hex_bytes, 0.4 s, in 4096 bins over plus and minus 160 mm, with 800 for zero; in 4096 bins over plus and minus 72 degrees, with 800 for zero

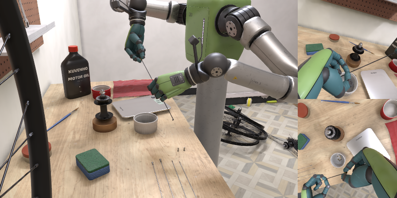R -31 223 932, 42 54 -73, -54 79 28, 0, tips 15 37 124, 16 56 126, 6 43 71, -10 41 64, -21 40 57. L 24 310 822, -38 64 67, 88 1 48, 0, tips 18 -39 106, 19 -51 108, 7 -44 68, -10 -42 60, -22 -40 54. Camera 469, 0 38 92, 100 0 0

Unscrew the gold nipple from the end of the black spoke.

7F97FF7E480C80AD6EF777FF7DB7FE7FC8317FE80080081B8007FF81A7FE7FF80E800800800800800800FFF800800800800800800800800800800800800800800800
